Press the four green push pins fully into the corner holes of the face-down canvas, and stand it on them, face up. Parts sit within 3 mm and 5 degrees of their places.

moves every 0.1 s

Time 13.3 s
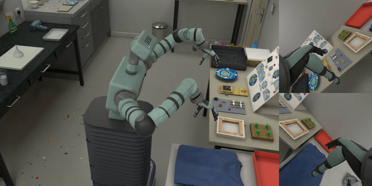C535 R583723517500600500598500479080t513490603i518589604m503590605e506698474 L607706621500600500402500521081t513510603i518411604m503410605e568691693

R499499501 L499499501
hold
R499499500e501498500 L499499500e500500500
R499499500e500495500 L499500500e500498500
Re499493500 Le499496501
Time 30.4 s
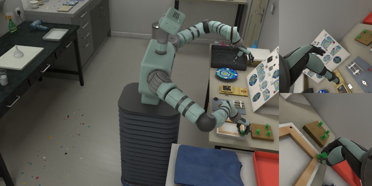C535 R649774544507600494597492479013t511524605i518551606m503548604e577712495 L660706626500600500402500521081t513510603i518411604m503410605e616678701

R499496500t501493500i500509500m500511501
R500492500t501495500m500510501 L499499500
R500485500
R501480501i500501499
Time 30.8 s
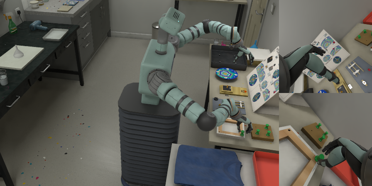C535 R650770544507600494597491479027t512519605i518559606m503559605e578710494 L661706626500600500402500521081t513510603i518411604m503410605e616678701

R508484502
R519491503
R532497505
R541501506e522501526
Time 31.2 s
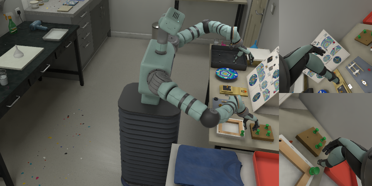C535 R661767545507600494597492479028t512519605i518559605m503559605e582708499 L660706626500600500402500521081t513510603i518411604m503410605e616678701

R538501506
R529500505
R516500503
R506499501
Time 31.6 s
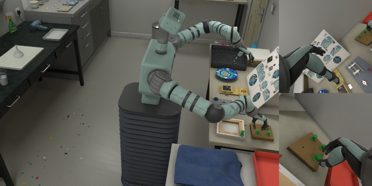C535 R672768547507600494597492479028t512519605i518559605m503559605e589709507 L661707626500600500402500521081t513510603i518411604m503410605e616678701

hold
hold
hold
R500498500
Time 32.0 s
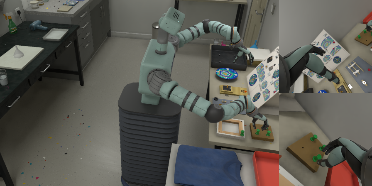C535 R672768547507600494597492479028t512519605i518559605m503559605e589709508 L661706626500600500402500521081t513510603i518411604m503410605e616678701

hold
hold
R498499500
hold
hold
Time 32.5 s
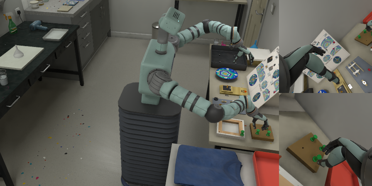C535 R672768547507600494597492479028t512519605i518559605m503559605e589709508 L661706626500600500402500521081t513510603i518411604m503410605e616678701

hold
R499501500
R499505500
R498510500
R498514500t500505500i500499501m500497500
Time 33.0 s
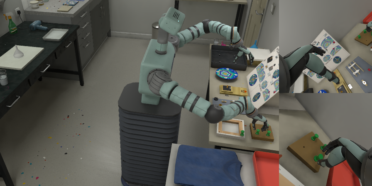C535 R672771547507600494597492479028t512519605i518559605m503559605e589711509 L661706626500600500402500521081t513510603i518411604m503410605e616678701

R498512500t500507500i500496501m500495500
R499507500t500507500i500495500m500495500
Rt500506500i500493500m500495500
Rt500506500i500493500m500495500
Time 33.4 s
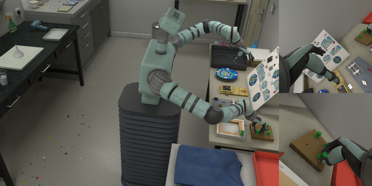C535 R672775547507600494597492479017t513525605i518555606m503555605e589713509 L661706626500600500402500521081t513510603i518411604m503410605e616678701

Rt500506500i500494500m500495500
Rt500506500i500493500m500494500
Rt500501499i500498499m500494500
Rm500496500
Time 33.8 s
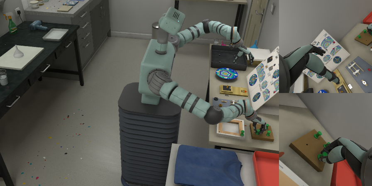C535 R672775547507600494597491479008t512529606i518550607m503549606e589713509 L661706626500600500402500521081t513510603i518411604m503410605e616678701

R499493500t501509497i499494498m501499499
R499485500t501512497i499493498
R498476501t501510498i499494499
R496470504
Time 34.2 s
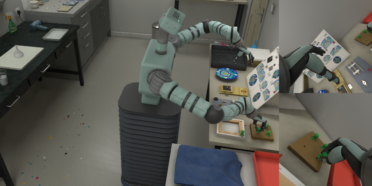C535 R672770547507600494597491479007t512530605i518550606m504549606e589710508 L661706626500600500402500521081t513510603i518411604m503410605e616678701

R491476513t501508498m500497498e504486500
R486486524
R481493535
R477497542
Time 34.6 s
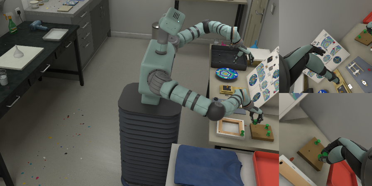C535 R667763557508600494597491479006t512530605i518549606m504548605e591707510 L661706626500600500402500521081t513510603i518411604m503410605e616678701

R476502541
R479506536
R485511525
R491515514t501509498i500493498
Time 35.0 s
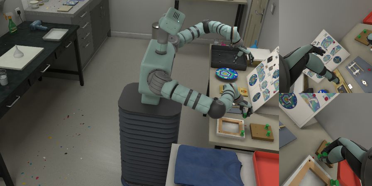C535 R659765572508600494597491479006t512530605i518549606m503548605e594710517 L661706626500600500402500521081t513510603i518411604m503410605e616678701

R495511506m500498499
R498505501
R499501499
R499500499
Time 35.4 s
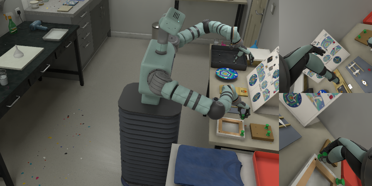C535 R658770574507600494597492479006t512530606i518549606m503549605e594713518 L661706626500600500402500521081t513510603i518411604m503410605e616678701

Rt502510497
hold
hold
hold
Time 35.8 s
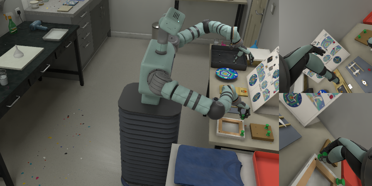C535 R658770574507600494597492479006t512530605i519549606m503549605e594713518 L661706626500600500402500521081t513510603i518411604m503410605e616678701

hold
R498499500t502510497i499492497m500497499
R497499500
R497502500
R497504500i499493498
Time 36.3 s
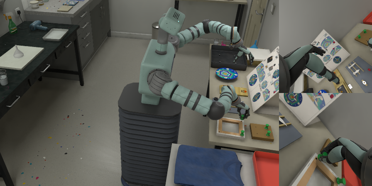C535 R657771574507600494597492479006t512530605i518549606m503548605e594714518 L661706626500600500402500521081t513510603i518411604m503410605e616678701

R498506500
R499507500
R499507500e500502503
R499507500e500501503
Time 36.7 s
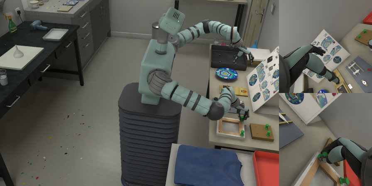C535 R657774575508600494597491479006t512530605i518549606m503548605e594715519 L660706626500600500402500521081t513510603i518411604m503410605e616678701

R499507499
R498507499
hold
R499505499
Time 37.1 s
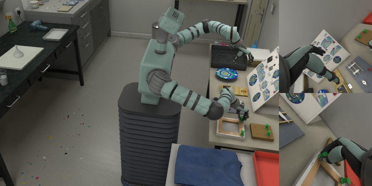C535 R657775575508600494597491479006t512531605i518549606m503548605e594715519 L660706626500600500402500521081t513510603i518411604m503410605e616678701

hold
hold
R499501499
R499498499t502507498i499494498m500499500
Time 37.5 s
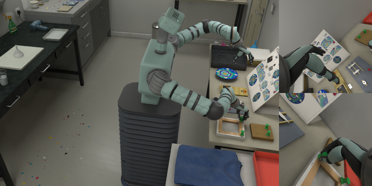C535 R657775575508600494597491479006t512530605i518549606m503548605e594715519 L660706626500600500402500521081t513510603i518411604m503410605e616678701

R499497499t501503500i500498500
R499497499t500499500i500501500m500501500
Ri500501500
Rt500499499i500502499m500502499
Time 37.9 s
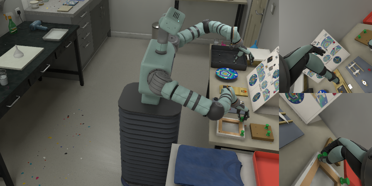C535 R657774574507600494597492479009t512528606i518551607m503550605e594715519 L661706626500600500402500521081t513510603i518411604m503410605e616678701

Rt500498500i500502500m500503500
Rt500494500i500506500m500506500
R499495500t500490499i499509499m500511500
R499492500m500508500
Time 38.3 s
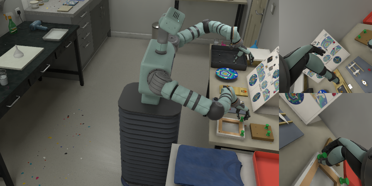C535 R657773575507600494597492479023t512522605i518558606m503558605e594715519 L661706626500600500402500521081t513510603i518411604m503410605e616678701

R499485499t500495499i500504499m500504500
R501480498i500501500
R508484495
R517491490t501500500
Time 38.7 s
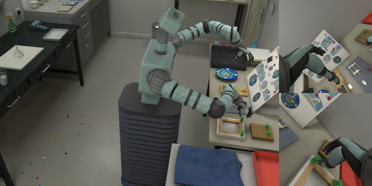C535 R660767573507600494597492479029t512519604i518560606m503560605e594711518 L660706626500600500402500521081t513510603i518411604m503410605e616678701

R529496485
R538500480
R543501477e507497513
R544501477
